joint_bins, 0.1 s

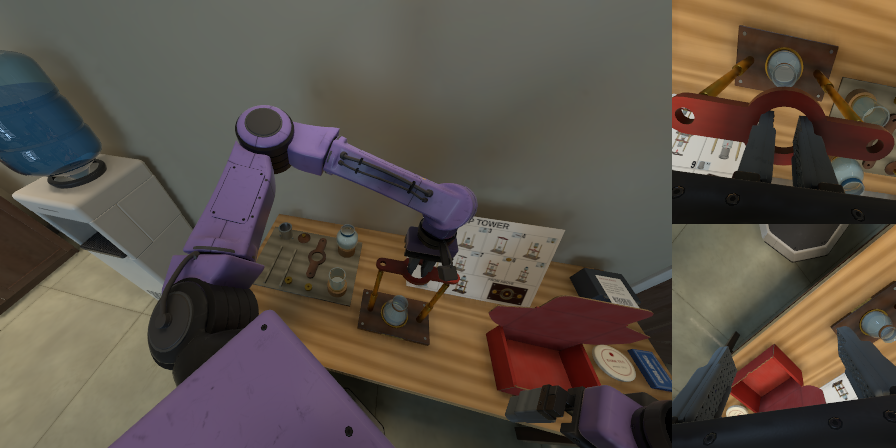R joints 151 57 62 142 -20 -100 105, 281 -159 414, 0 0 -100, 0 100 0, 94. L joints 117 36 65 110 -45 -90 124, 450 102 315, 0 0 -100, -50 86 0, 20. Torso joints 818. Base. Head 43 48. Camera 108 53 792, 49 46 -74, 68 -73 0

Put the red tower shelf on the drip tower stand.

128 128 128 128 128 128 128 255 127 127 128 128 127 129 128 62 128 128 128 128 128 128
